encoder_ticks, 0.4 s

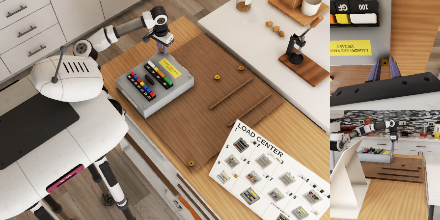R joints -77 103 76 98 74 102 144, 685 219 93, 0 0 -100, -20 98 0, 24. Torso joints 541. Base. Camera -8 -806 1476, 30 45 -84, 78 -62 -6
1169,3224,2909,3165,2895,3206,3686,24,541,0,0,2048

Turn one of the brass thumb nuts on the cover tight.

1171,3219,2903,3164,2900,3212,3753,39,541,0,0,2048
